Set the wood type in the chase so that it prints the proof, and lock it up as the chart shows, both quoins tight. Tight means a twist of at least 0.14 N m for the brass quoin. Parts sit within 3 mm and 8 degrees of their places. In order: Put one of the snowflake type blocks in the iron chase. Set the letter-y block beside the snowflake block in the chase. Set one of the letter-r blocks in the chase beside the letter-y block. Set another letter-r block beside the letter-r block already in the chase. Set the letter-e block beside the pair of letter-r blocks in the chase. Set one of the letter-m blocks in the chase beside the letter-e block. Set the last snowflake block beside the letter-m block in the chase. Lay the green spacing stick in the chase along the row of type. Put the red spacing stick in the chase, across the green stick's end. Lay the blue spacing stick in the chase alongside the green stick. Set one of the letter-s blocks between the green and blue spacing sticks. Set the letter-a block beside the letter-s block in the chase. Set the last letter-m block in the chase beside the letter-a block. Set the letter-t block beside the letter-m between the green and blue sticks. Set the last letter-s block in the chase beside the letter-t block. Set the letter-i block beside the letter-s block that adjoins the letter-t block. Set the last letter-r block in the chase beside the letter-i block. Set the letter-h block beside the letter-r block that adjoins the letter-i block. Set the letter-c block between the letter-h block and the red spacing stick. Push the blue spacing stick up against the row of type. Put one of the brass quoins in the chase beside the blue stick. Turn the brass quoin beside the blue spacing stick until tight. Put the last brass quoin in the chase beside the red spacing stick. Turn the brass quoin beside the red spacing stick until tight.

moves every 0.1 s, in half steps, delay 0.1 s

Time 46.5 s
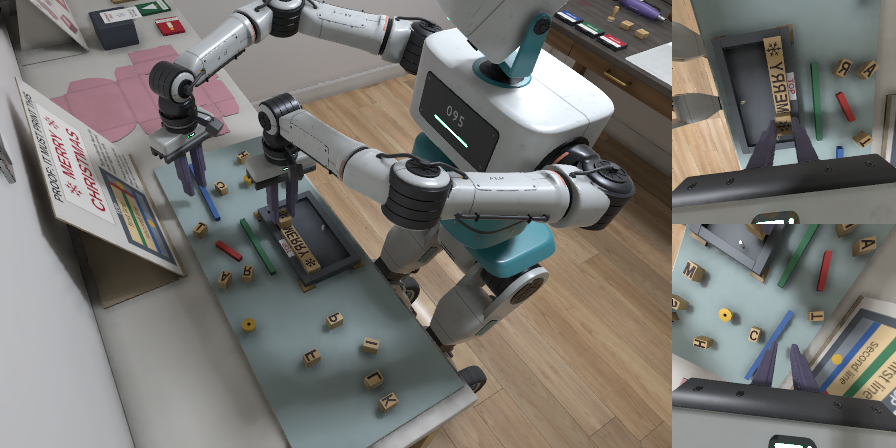C549 R433690439500600500441500420024e477615499 L482694423500600500414500449027e534617369

L499520498
L499512496
L499504493500500500514
L499500496500500500507
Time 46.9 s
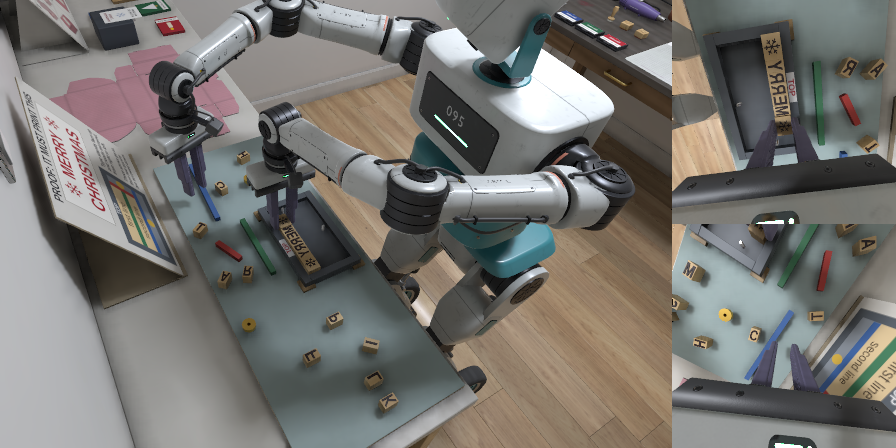C549 R433690439500600500441500420024e477615499 L482697423500600500414500449027e534619369

hold
hold
hold
hold
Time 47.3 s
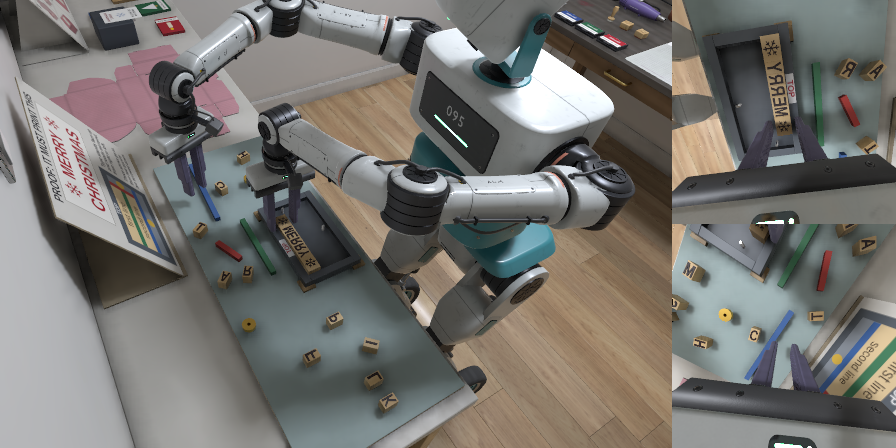C549 R433690439500600500441500420024e477615499 L482697422500600500414500449036e534619369

hold
hold
L500490500
L500480497500500500490
L497478490
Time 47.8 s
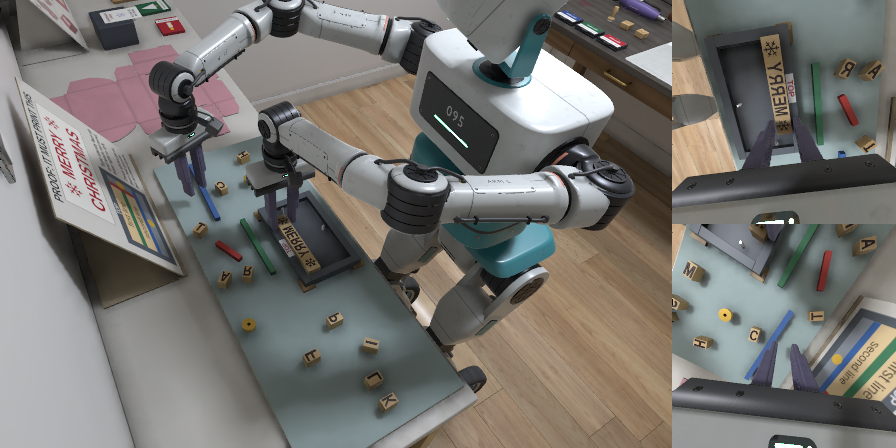C549 R433690439500600500441500420024e477615499 L482696422500600500414500449027e534619369

L491480476
L484486454
L476496435
L472504423
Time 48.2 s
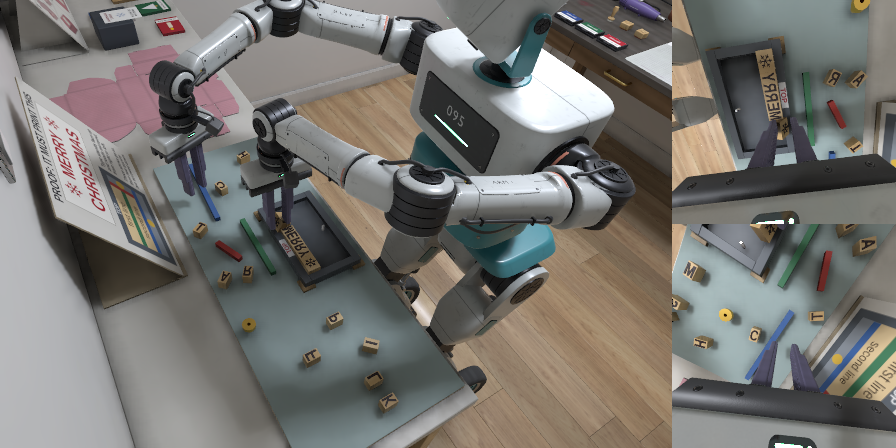C549 R433690439500600500441500420024e477615499 L480692418500600501414500449025e535617366

L474510426
L481510444
L489502468498502501500
R500498500 L496500485
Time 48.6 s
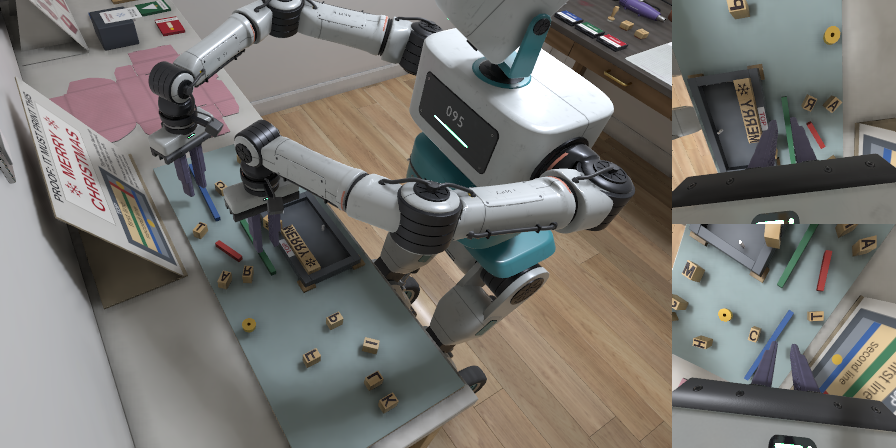C549 R433690439500600500441500420024e477615499 L475692402500600500414500449024e536618360

hold
hold
hold
L499510498
L497520500500498500500
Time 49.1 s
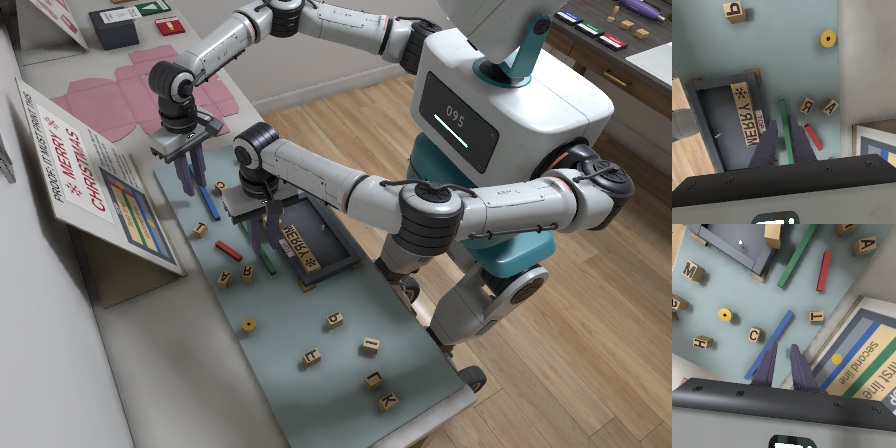C549 R433690439500600500441500420024e477615499 L475693401500600500414500450024e537618359

L497526500
L500526500
L500526500
L500522500
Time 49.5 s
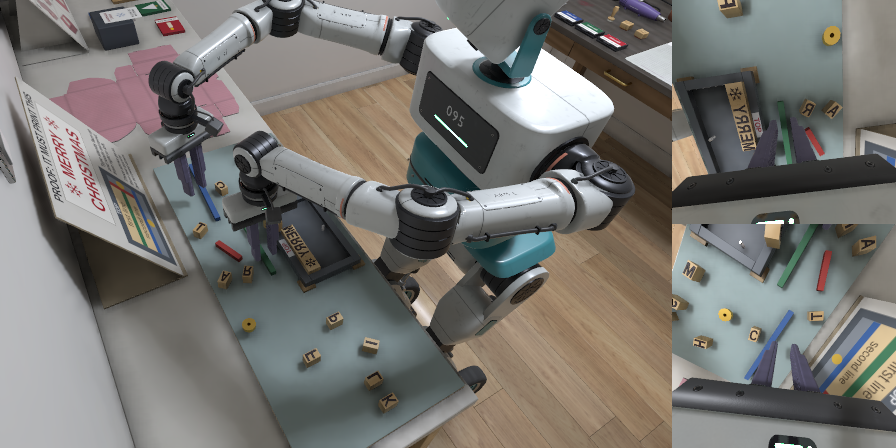C549 R433690439500600500441500420024e477615499 L474697401500600500414500449024e536621359

L500516500
L500512500
hold
L500502500
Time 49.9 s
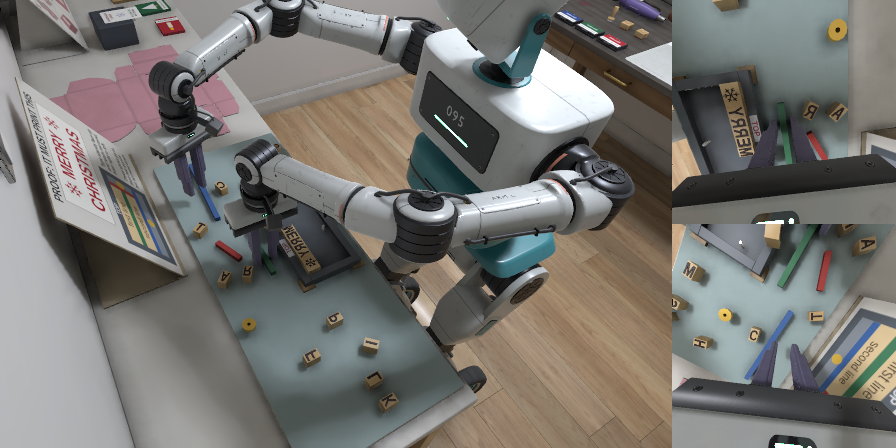C549 R433690439500600500441500420024e477615499 L474702401500600500414500449024e536623360

L500500500500500500485
hold
hold
hold
